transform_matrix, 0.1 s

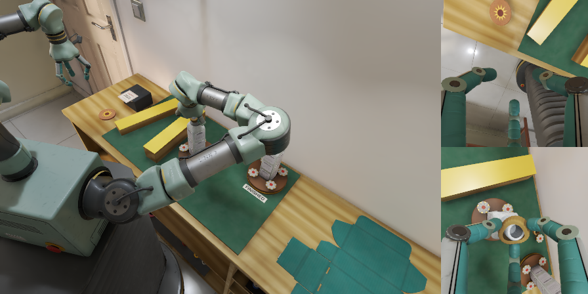R 480 -254 269, 50 6 -87, 31 -94 12, 40, tips 0 -29 146, 25 14 146, -23 13 146. L 527 244 319, 0 -1 -100, 40 -91 1, 59, tips 0 38 146, 33 -19 146, -32 -19 146. Base. Camera -202 -465 898, 65 10 -75, 20 -98 4
right matrix: 0.808 0.313 0.498 0.480 0.331 -0.942 0.056 -0.254 0.487 0.120 -0.865 0.269; gripper: 0.040; thumb: 0.000 -0.029 0.146; index: 0.025 0.014 0.146; middle: -0.023 0.013 0.146
left matrix: 0.915 0.404 0.000 0.527 0.404 -0.915 -0.006 0.244 -0.002 0.006 -1.000 0.319; gripper: 0.059; thumb: 0.000 0.038 0.146; index: 0.033 -0.019 0.146; middle: -0.032 -0.019 0.146
base: 0.000 0.000 0.000

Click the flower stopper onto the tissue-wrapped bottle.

right matrix: 0.857 0.325 0.400 0.483 0.336 -0.941 0.045 -0.254 0.391 0.096 -0.916 0.271; gripper: 0.044; thumb: 0.000 -0.030 0.146; index: 0.027 0.015 0.146; middle: -0.026 0.015 0.146
left matrix: 0.915 0.404 0.000 0.527 0.404 -0.915 -0.005 0.244 -0.002 0.005 -1.000 0.319; thumb: 0.000 0.037 0.146; middle: -0.033 -0.019 0.146
